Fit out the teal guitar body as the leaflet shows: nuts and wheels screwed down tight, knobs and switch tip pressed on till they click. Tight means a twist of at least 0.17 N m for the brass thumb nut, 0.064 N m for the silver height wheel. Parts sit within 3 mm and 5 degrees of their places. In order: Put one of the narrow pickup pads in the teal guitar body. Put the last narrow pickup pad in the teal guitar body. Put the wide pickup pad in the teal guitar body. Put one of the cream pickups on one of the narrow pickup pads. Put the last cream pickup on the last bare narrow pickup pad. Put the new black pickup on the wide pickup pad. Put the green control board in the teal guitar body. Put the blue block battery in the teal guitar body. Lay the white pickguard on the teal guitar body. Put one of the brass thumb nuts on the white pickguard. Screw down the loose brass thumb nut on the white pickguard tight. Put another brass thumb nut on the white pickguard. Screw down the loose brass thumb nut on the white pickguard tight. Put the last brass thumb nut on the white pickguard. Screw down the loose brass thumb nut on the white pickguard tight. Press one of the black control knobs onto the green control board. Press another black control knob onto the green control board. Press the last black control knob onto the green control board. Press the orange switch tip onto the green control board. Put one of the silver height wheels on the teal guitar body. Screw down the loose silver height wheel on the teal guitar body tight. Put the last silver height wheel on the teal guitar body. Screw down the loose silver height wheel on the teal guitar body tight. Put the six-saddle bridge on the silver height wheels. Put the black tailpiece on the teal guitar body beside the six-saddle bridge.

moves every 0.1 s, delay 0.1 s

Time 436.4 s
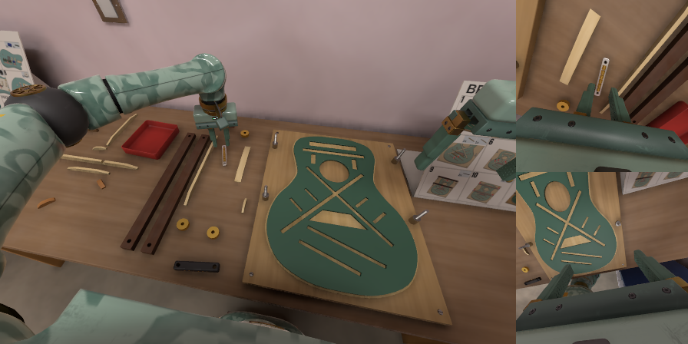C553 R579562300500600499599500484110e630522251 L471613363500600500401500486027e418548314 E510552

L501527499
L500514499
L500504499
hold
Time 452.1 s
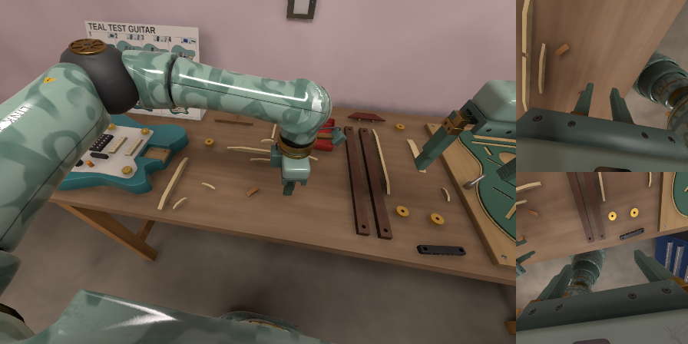C553 R579562300500600499599500484110e631522251 L518601317500600499498499400031e446535317 E510552

B494450500
B494448500
B494447500
B493446501
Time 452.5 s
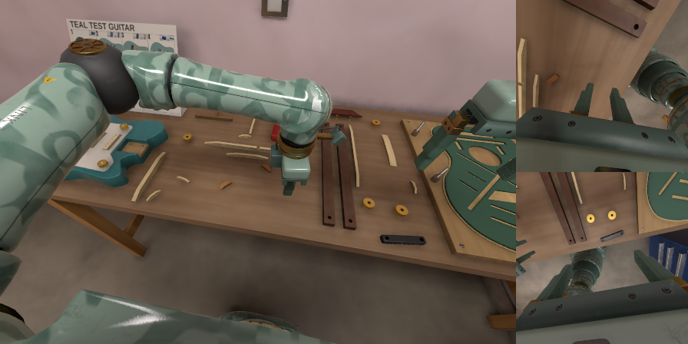C553 R579562300500600499599500484110e633522251 L518601318500600499498499400031e448535317 E510552

B493446501
B494446500
B494446500
B494448500
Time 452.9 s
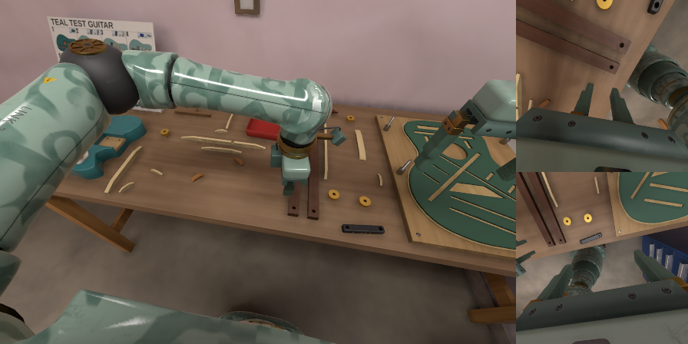C552 R579562300500600499599500484110e631522252 L518601318500600500498500400031e446535318 E510552

B494451500
B494452500
B494455500
B495457500
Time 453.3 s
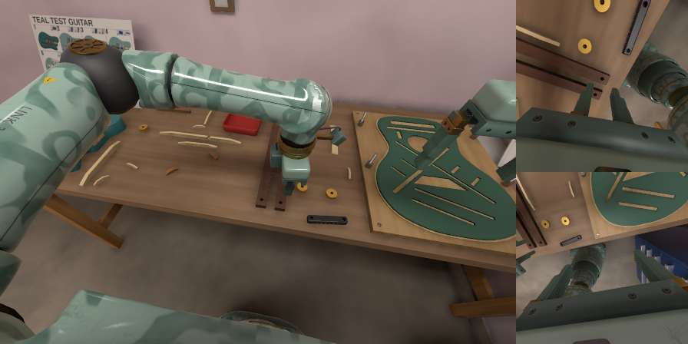C553 R579562300500600499599500484110e633522251 L518601318500600499498499400031e448535317 E510552

B495461500
B496466501
B497470501
B497474500
